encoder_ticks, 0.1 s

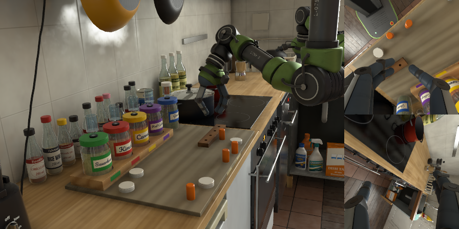R joints 37 -21 141 0 -111 -1, 351 -424 229, 61 -44 -65, 53 -38 76, 126, tips 0 -75 146, 12 74 147, -12 74 147. L joints -23 -7 120 -40 -102 -112, 415 154 151, 0 0 -100, 53 85 0, 29, tips 0 24 145, 12 -23 146, -12 -23 147. Torso joints 816. Base. Camera -113 1100 460, 57 -77 -28, -81 -58 -6
2473,1806,3657,2050,788,2032,126,0,-75,146,12,74,147,-12,74,147,1786,1968,3413,1591,891,779,29,0,24,145,12,-23,146,-12,-23,147,816,0,0,2048

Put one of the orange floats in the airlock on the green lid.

2472,1806,3656,2050,788,2033,126,0,-75,146,12,74,147,-12,74,147,1718,1870,3426,1580,867,939,30,0,24,145,12,-23,147,-12,-23,147,816,0,0,2048
